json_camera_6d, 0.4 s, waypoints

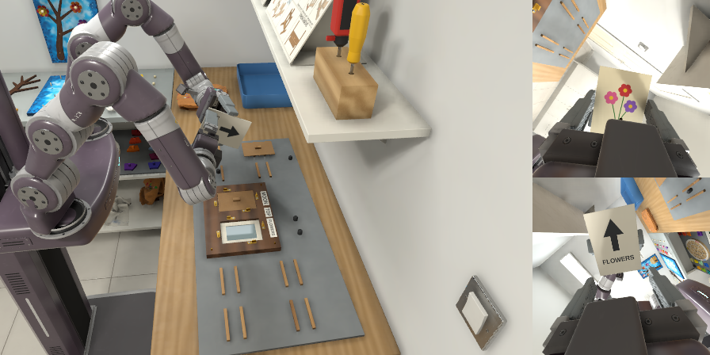R -156 -112 998, -7 -59 81, -44 74 50, 94. L -112 -135 1066, 43 67 -60, 45 -74 -50, 89. Base. Camera 1709, 3 -78 -62
{"right": {"position": [-0.156, -0.112, 0.998], "rotation": [0.895, 0.321, 0.310, -0.440, 0.744, 0.503], "gripper": 0.094}, "left": {"position": [-0.112, -0.135, 1.066], "rotation": [0.784, 0.051, 0.618, 0.446, -0.739, -0.505], "gripper": 0.089}, "base": [0.000, 0.000, 0.000]}

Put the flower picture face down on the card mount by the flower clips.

{"right": {"position": [-0.163, -0.138, 1.028], "rotation": [0.891, 0.324, 0.318, -0.449, 0.736, 0.507], "gripper": 0.094}, "left": {"position": [-0.111, -0.136, 1.067], "rotation": [0.785, 0.051, 0.618, 0.446, -0.739, -0.505], "gripper": 0.083}, "base": [0.000, 0.000, 0.000]}
